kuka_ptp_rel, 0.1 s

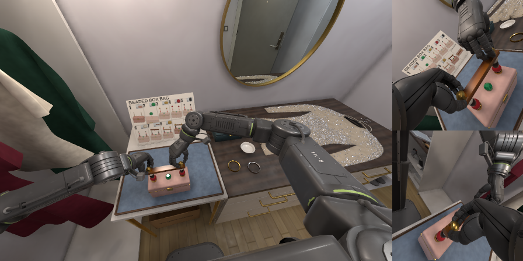R joints 73 28 -85 92 108 -69 -54, 435 -1 1052, -10 -4 -99, -38 92 0, 19, tips 13 23 104, 20 54 106, 6 55 106, -8 34 55, -17 33 50. L joints 55 58 -72 133 39 -68 58, 431 132 1052, -2 -6 -100, -94 34 0, 18, tips 13 -24 105, 20 -54 106, 5 -54 105, -8 -33 55, -18 -33 50. Torso joints 866. Base. Camera 135 -13 1539, 70 -12 -71, -17 -98 0

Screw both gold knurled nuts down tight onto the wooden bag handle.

R: PTP_REL {A1 -0.02, A2 -0.07, A3 0.02, A4 -0.08, A5 -0.02, A6 -0.03, A7 -0.01}
R: GRIP(14.4)
R: SET_thumb({thumb_x 0.1, thumb_y 2.0, thumb_z -0.9})
R: SET_index({index_x -0.9, index_y -1.8, index_z -0.9})
R: SET_middle({middle_x 0.0, middle_y -3.3, middle_z -0.8})
L: PTP_REL {A1 -0.12, A2 0.32, A3 0.07, A4 -0.08, A5 0.14, A6 0.79, A7 -0.38}
L: GRIP(0.9)
L: SET_thumb({thumb_x 0.9, thumb_y -4.3, thumb_z -1.9})
L: SET_index({index_x 0.1, index_y 2.2, index_z -0.9})
L: SET_middle({middle_x 0.0, middle_y 1.6, middle_z -0.9})
L: SET_ring({ring_x 0.0, ring_y -0.1, ring_z -2.7})
L: SET_little({little_x 0.5, little_y 0.2, little_z -1.2})
